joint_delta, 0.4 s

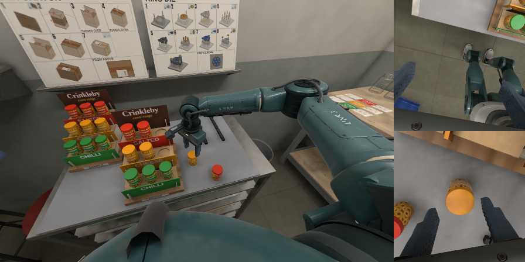R joints 88 29 -101 97 -93 78 -52, 459 -95 110, 0 0 -100, 86 51 0, 56. L joints 3 125 26 122 -45 92 -140, 296 293 394, 0 0 -100, 0 -100 0, 110. Torso joints 465. Base. Head -15 43. Camera 109 -22 548, 71 -19 -68, -26 -96 0

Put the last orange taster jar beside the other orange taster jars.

R501499489495499489497500 L499498498505496496502500 T503 B500500500
